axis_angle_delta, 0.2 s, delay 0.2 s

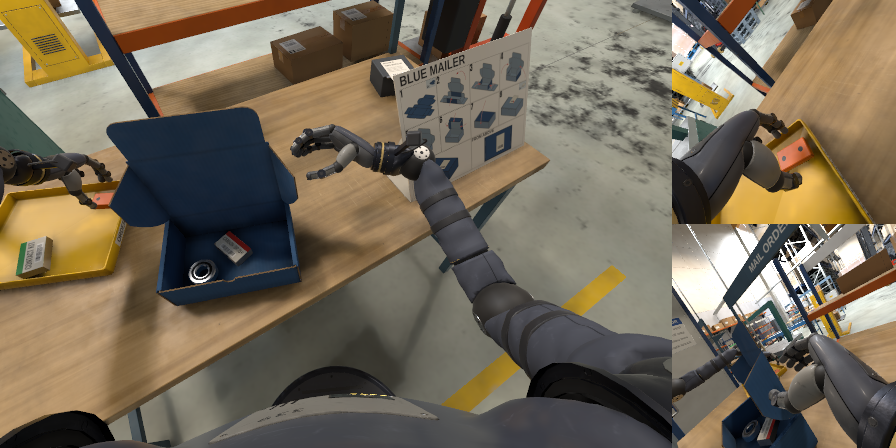R 533 18 1017, -38 91 -19, 83 42 36, 45, tips 15 17 124, 21 77 125, 4 77 125, -12 77 121, -27 80 109. L 614 521 884, -1 0 -100, -100 1 1, 66, tips 15 -6 124, 24 -87 126, 6 -88 125, -10 -40 66, -22 -39 59. Base. Head -5 57. Camera 120 -6 1427, 54 -5 -84, -9 -100 0

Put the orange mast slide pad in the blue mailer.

right position: 0.0 0.0 0.0; gripper: 4.5; thumb: 0.0 0.0 0.0; index: 0.0 0.1 0.0; middle: 0.0 0.0 0.0; ring: 0.0 0.0 0.0; little: 0.0 0.0 0.0
left position: 0.1 0.1 -4.2; rotation: 0.07 -0.22 0.97 0.9; gripper: 6.8; thumb: 0.0 0.1 0.0; index: 0.0 -0.1 0.0; middle: 0.0 -0.1 0.0; ring: 0.0 0.0 0.0; little: 0.0 0.0 0.0
base: 0.0 0.0 0.0
